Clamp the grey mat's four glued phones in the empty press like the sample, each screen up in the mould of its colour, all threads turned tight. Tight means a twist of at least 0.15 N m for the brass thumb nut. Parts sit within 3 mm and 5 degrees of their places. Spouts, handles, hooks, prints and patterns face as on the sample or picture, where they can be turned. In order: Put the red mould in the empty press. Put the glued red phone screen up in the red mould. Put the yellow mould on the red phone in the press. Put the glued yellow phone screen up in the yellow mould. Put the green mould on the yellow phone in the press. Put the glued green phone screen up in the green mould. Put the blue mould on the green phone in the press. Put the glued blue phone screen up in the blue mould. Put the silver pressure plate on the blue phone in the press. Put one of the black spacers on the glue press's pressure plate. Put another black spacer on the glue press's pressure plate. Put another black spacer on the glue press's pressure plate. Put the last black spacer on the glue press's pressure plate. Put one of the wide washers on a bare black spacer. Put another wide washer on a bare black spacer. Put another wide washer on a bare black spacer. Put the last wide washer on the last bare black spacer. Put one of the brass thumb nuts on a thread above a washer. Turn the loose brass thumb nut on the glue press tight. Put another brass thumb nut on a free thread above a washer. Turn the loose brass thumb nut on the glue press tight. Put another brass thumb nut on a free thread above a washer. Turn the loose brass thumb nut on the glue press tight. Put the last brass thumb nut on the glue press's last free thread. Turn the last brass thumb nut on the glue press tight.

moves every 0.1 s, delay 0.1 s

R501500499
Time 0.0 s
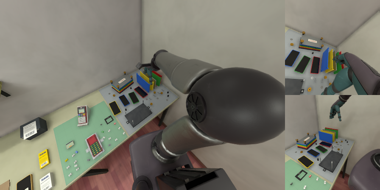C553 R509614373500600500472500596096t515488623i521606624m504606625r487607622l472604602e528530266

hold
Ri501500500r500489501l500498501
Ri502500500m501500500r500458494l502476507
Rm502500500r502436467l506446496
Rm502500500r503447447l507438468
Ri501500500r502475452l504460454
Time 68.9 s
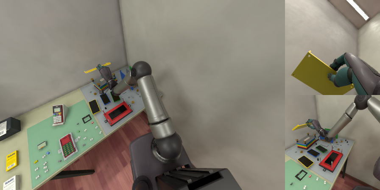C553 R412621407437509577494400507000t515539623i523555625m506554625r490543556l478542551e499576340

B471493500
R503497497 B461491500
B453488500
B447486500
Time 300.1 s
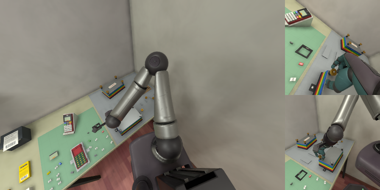C553 R442672321500600500444500583023t515520624i515574626m507543574r490540566l478540560e516562337

hold
hold
Ri500498500
R502500500t501504500i500495500
R501500501i500495500
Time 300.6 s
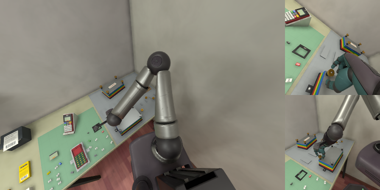C553 R443672321500600500444500583023t515520624i515573626m507543574r490540566l478540560e516562337

R501501502t500504500i500494500
R500501503t500503500i500494500
Rt500503500i500494500
Rt500503500i500494500
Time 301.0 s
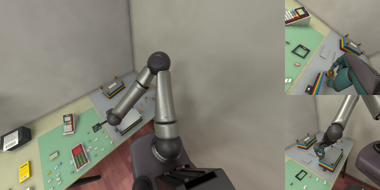C553 R442672322500600500444500583015t515525624i515566626m507543574r490540566l478540560e516563337

Rt500503500i500499499
Rt500504500i500500499
Rt500504500
Rt500503499i500495499
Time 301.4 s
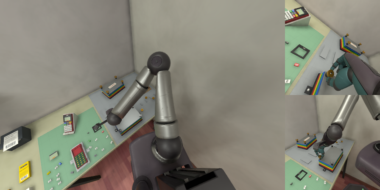C553 R442672322500600500444500583011t515528624i515565625m507543574r490540566l478540560e516563337

Rt501513496i502484495m500500498r500500498l501500498
R501499499501502500500t502523491i504474490m500500497r500500497
R501499499501514500500t502527490i505472488m500500497l501500497
R501499499500528500500i505472488m500500497r500500497
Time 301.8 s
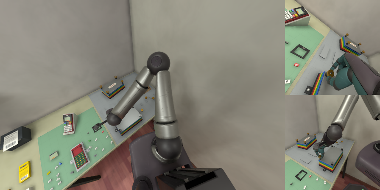C553 R442672322500600500448500586007t515531623i515562625m507543571r490540563l479540558e514563337

R501499499500537500500m500500497r500500497l500500498e466508497
R501499499500540500500t504526490m500500497l500500498
R502499499501541500500t507526490m500500497r500500497l500500498
R502499499500541499500
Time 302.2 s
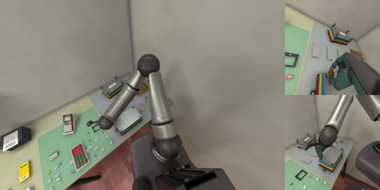C553 R442672323500600500493500600007t510531623i518561625m507543568r490540560l479540555e503565336

R502499499500541499500t510527490i502475489m500500497r500501497l500501498e471514499
R502499499500541499500
R502499499500541500500t511527490m500500497r500501498l500501498
R502499498500541500500
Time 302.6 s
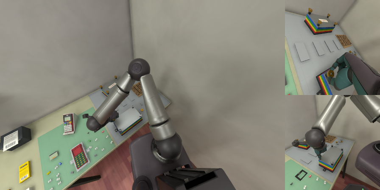C553 R443672323500600500542500591007t513530624i516561625m507543565r490541558l479541553e494570335

R501499498500541500500t509527489m500501498r499501498l500501498
R501499499500541499500
R501499499500541499500
R501499499500541500500e493515505
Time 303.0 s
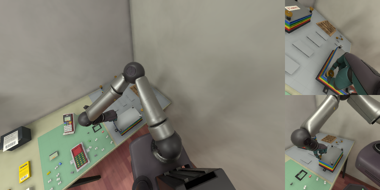C553 R443672322501600500581499559008t514530624i516561625m507544563r490542556l478542551e489574335

R501499499500541500500
R501499500500541500500
R501499499500541500500
R501499499500540500500
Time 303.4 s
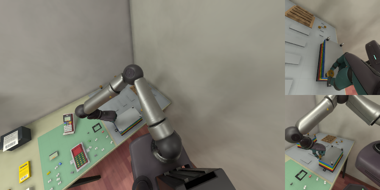C553 R443672322501600500599499513007t512531623i516561625m507544563r490542556l478542551e488578338

R501499499500532500500
R501499499500523500500t512527489m500501500r500501500
R501499499500496500500
Rt515527489
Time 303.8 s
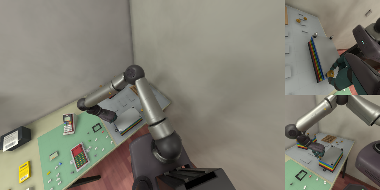C553 R443672322501600500599499486007t510531623i516561625m507545563r490542556l478542551e489580339

hold
hold
hold
R501499500500508500500
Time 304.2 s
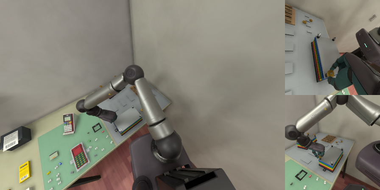C553 R443672322501600500600499495008t512530623i516561625m507545563r490543556l478542551e489579338

R501499500500515500500
R501499500501519500500
R501499499501520500500t514527489i504475489
R501499499500521500500
